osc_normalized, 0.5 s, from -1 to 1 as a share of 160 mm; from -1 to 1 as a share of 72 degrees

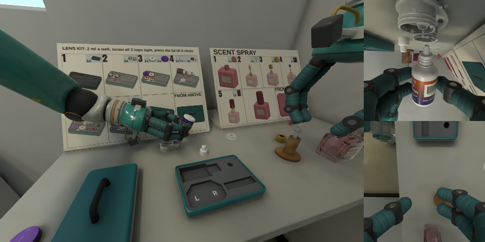R 313 -289 131, -1 0 -100, 100 6 -1, 32, tips 0 -25 145, 12 24 147, -12 24 147. L 467 -95 66, -13 -95 -27, 99 -14 0, 26, tips 0 22 145, 12 -21 146, -12 -21 146. Base. Head -14 26. Camera 194 -23 216, 87 -22 -44, -25 -97 0

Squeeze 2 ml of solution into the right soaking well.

[0.000, 0.000, 0.000, 0.000, 0.000, 0.000, 0.49, 0.000, 0.000, 0.000, 0.000, 0.000, 0.000, 0.000, 0.000, 0.000, 0.000, 0.000, 0.000, 0.000, 0.000, 0.000, 0.82, 0.000, 0.000, 0.000, 0.000, 0.000, 0.000, 0.000, 0.000, 0.000, 0.000, 0.000, 0.000, 0.000, 0.000]
